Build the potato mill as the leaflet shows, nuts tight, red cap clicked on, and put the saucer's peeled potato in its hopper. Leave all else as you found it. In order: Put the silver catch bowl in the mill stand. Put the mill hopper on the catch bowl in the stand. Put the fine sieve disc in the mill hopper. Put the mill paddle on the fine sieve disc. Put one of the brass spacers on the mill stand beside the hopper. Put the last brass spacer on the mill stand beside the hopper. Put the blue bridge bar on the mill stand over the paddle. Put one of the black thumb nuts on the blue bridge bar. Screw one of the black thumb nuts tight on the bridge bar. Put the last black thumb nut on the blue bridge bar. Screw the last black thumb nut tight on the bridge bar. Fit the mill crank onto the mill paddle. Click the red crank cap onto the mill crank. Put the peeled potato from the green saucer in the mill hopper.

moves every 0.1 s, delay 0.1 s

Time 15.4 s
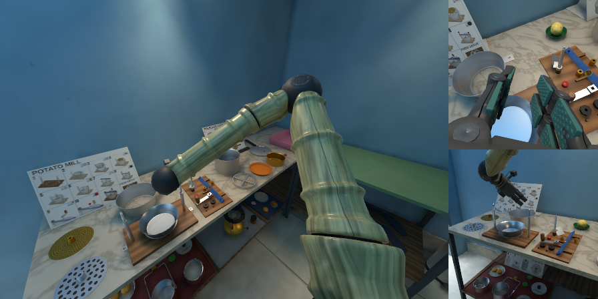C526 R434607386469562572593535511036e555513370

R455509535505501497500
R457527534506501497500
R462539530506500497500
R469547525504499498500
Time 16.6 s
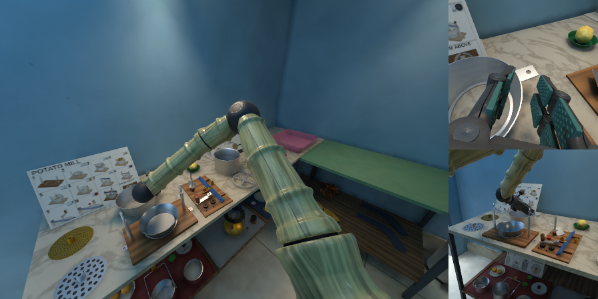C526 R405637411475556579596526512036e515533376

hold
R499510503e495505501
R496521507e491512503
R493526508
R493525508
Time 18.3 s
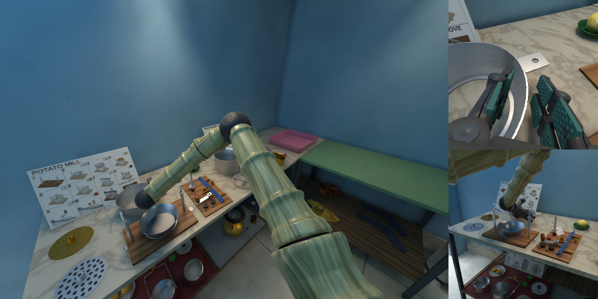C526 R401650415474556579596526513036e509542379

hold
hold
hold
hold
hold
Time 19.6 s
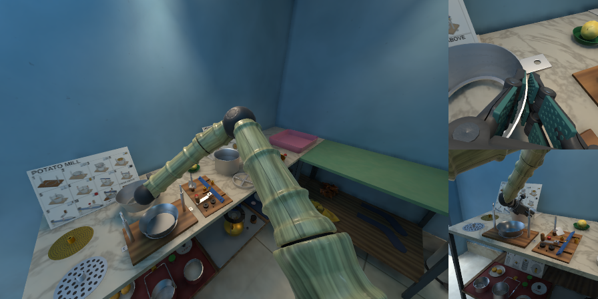C526 R404641414475556579596525513006e512538378

R527453477e534464490
R531454475500501502500e538465490
R535458472e540469490
R539467470e540475490
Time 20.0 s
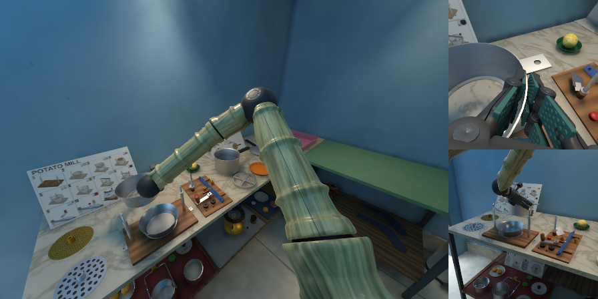C526 R417622403473555579595527513006e527523374

R543478467499501502500e540481491
R546490465
R545501466
R536507472
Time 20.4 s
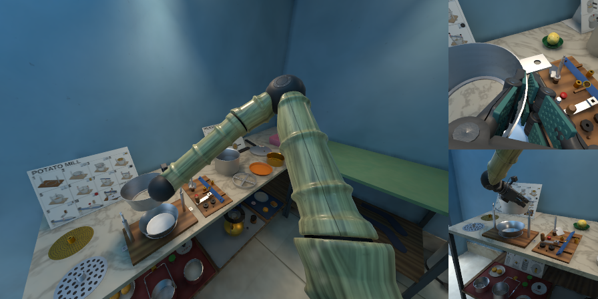C526 R436614389473556578595529513006e544514370

R526508479500501501500
R515505487
R506502495
hold
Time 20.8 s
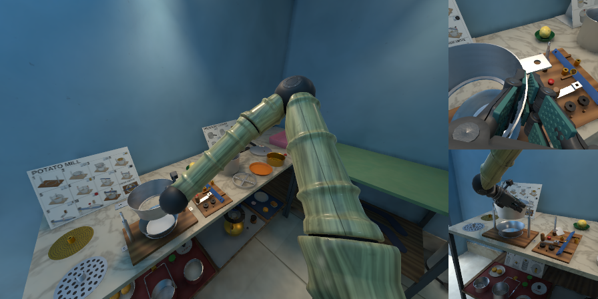C526 R446617381473555579595529512006e551514370

hold
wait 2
R499499499
R498500498
hold
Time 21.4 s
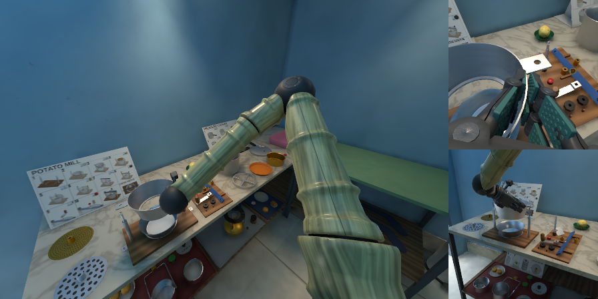C526 R446617381473555579595529512006e551514370

hold
hold
R500500500500498502500
R499502499501495502500
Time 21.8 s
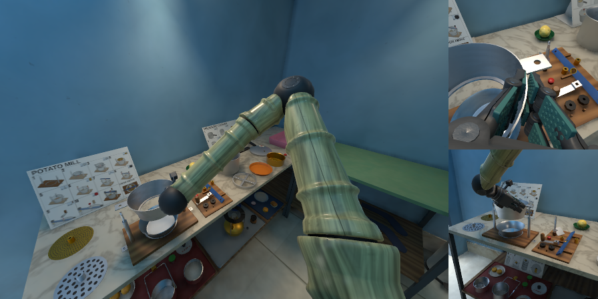C526 R445617381473555579595529512006e551514370

R499504499502493501500
R499505499502494501500
R499505500
R500505500
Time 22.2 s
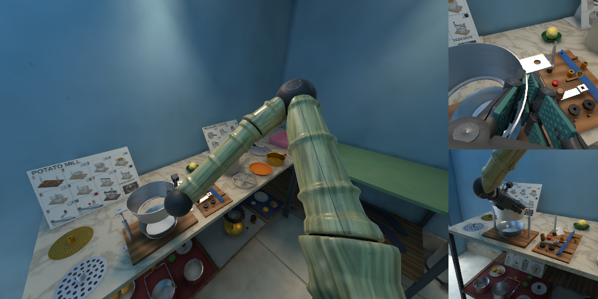C526 R445619380466553577593530521006e554517372

R501504500
R501504500
R500505500
R500505499
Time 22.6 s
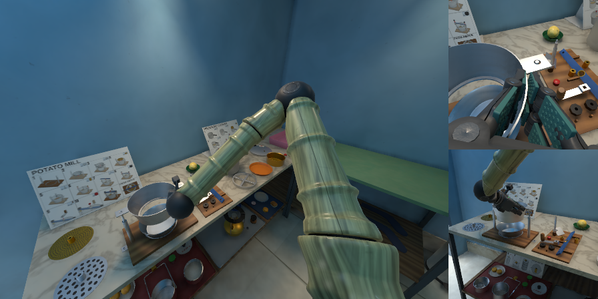C526 R445622381466553577593530521006e553518373

R500505499
R500505499e495500500
R500505500e495500500
R499504499e497503501
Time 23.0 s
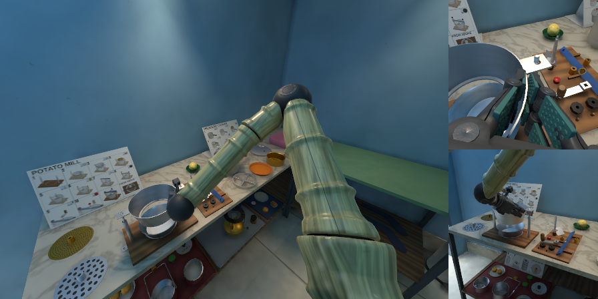C526 R445624381466553578593530521006e551519373

R499504499e498505502
R499504499e497506502
R499505499e498506503
R500505499
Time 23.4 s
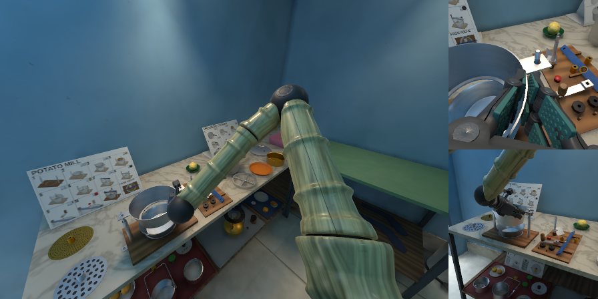C526 R445626381466553578593530521006e550521374

R500505500
R500505500
R500505499
R501504499
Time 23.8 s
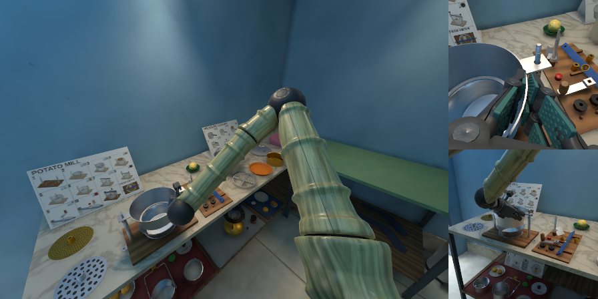C526 R445629381466553578593530521006e549523375

R501504500
R500505500
R500505499
R500504499
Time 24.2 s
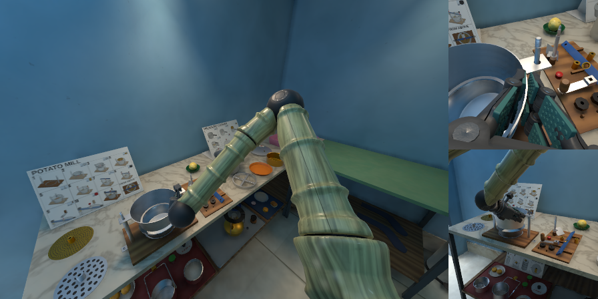C526 R445631381466553578593530521006e548524376

hold
hold
R500501500499500500538
R499501499
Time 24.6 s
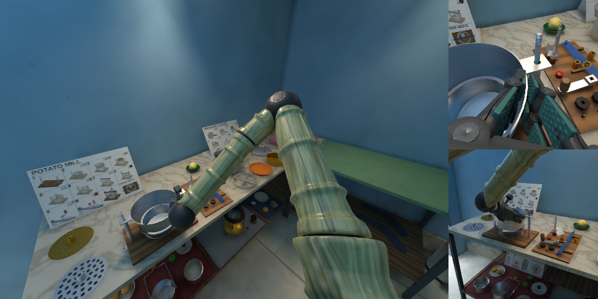C526 R445632381466552578593529521006e547525377

hold
R500500500500500500500
R501499500
R504489497
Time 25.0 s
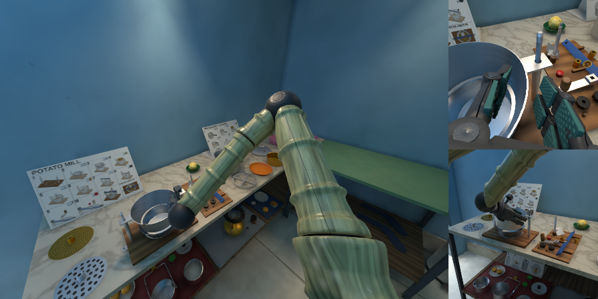C526 R445633381466553578593529521044e547525377

R508476493
R505467489
R497466487500499500500
R477473487499496498500e491476487
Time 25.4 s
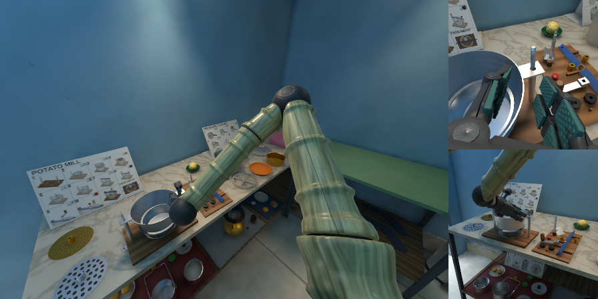C526 R447624378466553578593530521044e552520373

R458481489498492497500e473480488
R444486489497489495500
R439488488497486494500
R438490487497485494500
